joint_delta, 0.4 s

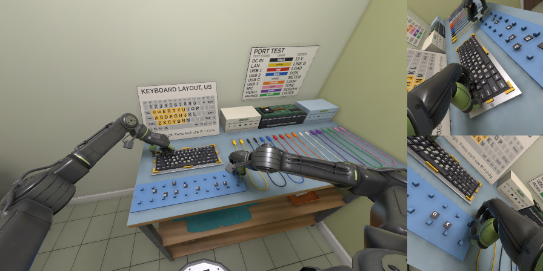R joints 54 65 -67 132 39 -74 63, 420 -220 25, 1 -1 -100, 100 9 1, 11, tips 17 28 106, 18 65 108, 6 43 74, -10 40 66, -21 39 59. L joints 72 21 -67 56 100 -76 -64, 575 81 19, -1 0 -100, 2 100 0, 14, tips 17 -26 107, 17 -68 108, 7 -43 74, -10 -40 66, -21 -39 59. Torso joints 363. Base. Camera 106 -18 515, 75 -16 -64, -20 -98 0

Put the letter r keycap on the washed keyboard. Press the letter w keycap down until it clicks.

R493499497496491506502493t500505500i500494500m500500500r500500500l501500499 L500500500500500500500501t500500499i501500500m500500500r500501500l500500499 B500500500
